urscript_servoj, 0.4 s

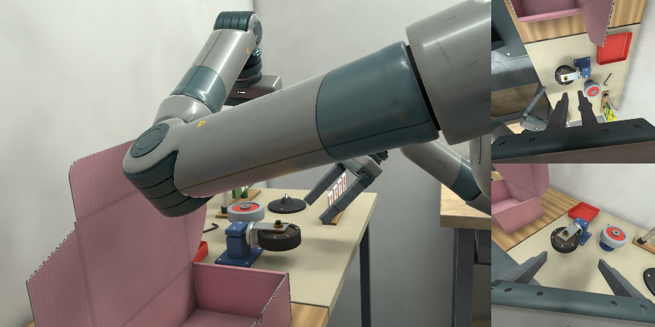R joints -16 20 24 141 -127 84 -21, 442 -311 108, 65 38 -66, 50 -87 0, 128. L joints 70 2 -61 103 -111 98 -2, 529 -170 284, 9 -39 -91, 99 -1 10, 24. Torso joints 869. Base. Camera 170 715 494, 39 -89 -24, -92 -38 -8
servoj([-0.2793, 0.3531, 0.4104, 2.4534, -2.2240, 1.4582, -0.3745]) # right
rq_move(0) # right
servoj([1.2299, 0.0365, -1.0591, 1.8037, -1.9389, 1.7071, -0.0317]) # left
rq_move(207) # left
set_torso([0.869])
set_base([0.000, 0.000, 0.0000])

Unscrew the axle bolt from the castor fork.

servoj([-0.2722, 0.3423, 0.3669, 2.4480, -2.2777, 1.4679, -0.3687]) # right
servoj([1.3321, -0.1945, -1.3423, 1.4316, -1.8636, 1.7324, -0.1179]) # left
set_base([0.000, 0.000, 0.0006])
